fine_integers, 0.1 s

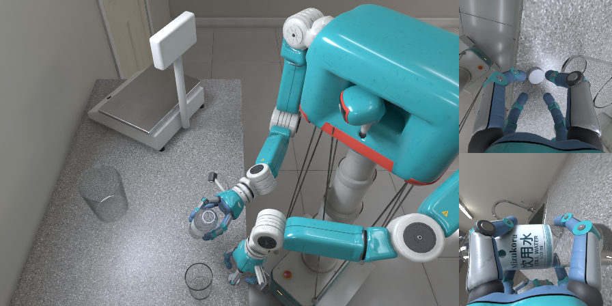R 551 -161 1036, 99 -10 -11, -6 40 -91, 70, tips 0 -44 122, 44 0 122, 0 40 123, -39 0 123. L 544 -28 955, 26 -17 -95, 95 24 22, 42, tips 0 29 123, 28 0 123, 0 -27 123, -27 0 123. Camera 820 213 1861, -46 -46 -76, -71 71 0
55076,-16066,103623,-9011,15234,-9371,6996,0,-4368,12239,4441,0,12248,0,3968,12264,-3888,0,12281,54414,-2846,95458,17615,22130,463,4182,0,2868,12320,2768,0,12291,0,-2654,12281,-2730,0,12267

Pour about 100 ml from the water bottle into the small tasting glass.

58282,-17605,102815,-10426,15078,-9909,5536,0,-2308,11811,1541,-1100,11450,-100,1860,11680,-989,-1000,11284,54280,-1257,99043,16937,21294,-230,4152,0,2713,12355,2856,0,12263,0,-2740,12234,-2758,0,12284
